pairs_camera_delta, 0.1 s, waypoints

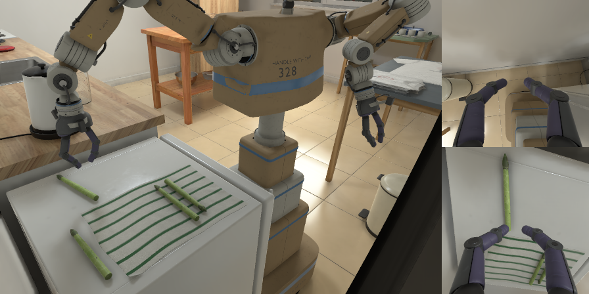R -383 38 821, -1 86 50, 58 -40 71, 22, tips 0 -20 146, 0 19 147. L 524 -22 986, 30 95 10, -77 31 -56, 29, tips 0 23 146, 0 -23 147. Base. Camera 1409, 2 -86 -51

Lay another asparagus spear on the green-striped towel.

R: position x=-29 y=-5 z=+4 rotation rx=+0.0 ry=+2.2 rz=+1.7 thumb thumb_x=+0 thumb_y=+1 thumb_z=+0 index index_x=+0 index_y=+0 index_z=+0 | L: position x=+0 y=+0 z=+0 rotation rx=+0.6 ry=+0.2 rz=-0.3 thumb thumb_x=+0 thumb_y=+0 thumb_z=+0 index index_x=+0 index_y=+0 index_z=+0 | base forward=+0 left=+0 turn_left=+0.1
